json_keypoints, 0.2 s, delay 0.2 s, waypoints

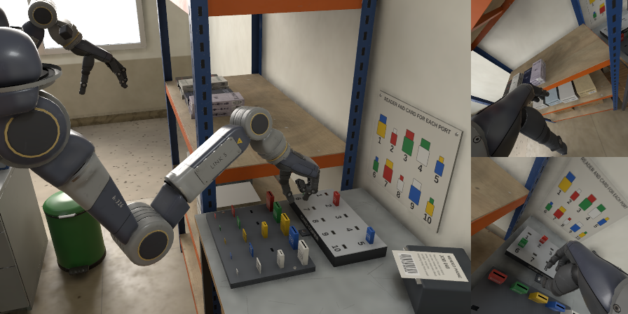R 607 -174 79, 3 -1 -100, 95 -31 3, 10, tips 15 29 124, 15 64 125, 7 44 74, -10 41 65, -22 39 59. L 326 354 260, 0 0 -100, -100 0 0, 96, tips 15 12 123, 21 -106 124, 4 -106 125, -13 -107 122, -28 -104 102. Base. Camera 66 -790 583, 46 77 -44, 85 -52 -2
{"right": {"points": [603.2, -173.5, 198.6, 592.8, -169.6, 78.2, 621.0, -178.9, 79.1], "thumb": [14.9, 29.2, 124.3], "index": [15.1, 64.2, 125.5], "middle": [6.6, 43.6, 73.5], "ring": [-10.1, 40.8, 65.0], "little": [-21.9, 39.2, 58.6]}, "left": {"points": [326.4, 354.7, 379.5, 268.1, 354.4, 259.6, 384.1, 354.4, 259.4], "thumb": [15.1, 12.0, 123.1], "index": [21.1, -105.7, 124.2], "middle": [4.0, -106.2, 125.3], "ring": [-12.5, -106.9, 121.5], "little": [-28.1, -104.4, 102.2]}, "base": [0.0, 0.0, 0.000]}

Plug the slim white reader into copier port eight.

{"right": {"points": [565.3, -201.9, 197.2, 555.3, -198.4, 76.7, 583.7, -208.3, 77.8], "thumb": [14.9, 29.2, 124.1], "index": [15.0, 64.0, 125.6], "middle": [6.5, 43.9, 73.1], "ring": [-10.1, 40.4, 65.5], "little": [-21.6, 39.3, 57.9]}, "left": {"points": [326.3, 354.8, 379.3, 268.2, 354.6, 259.4, 384.2, 354.6, 259.3]}, "base": [-0.1, -0.3, 0.000]}
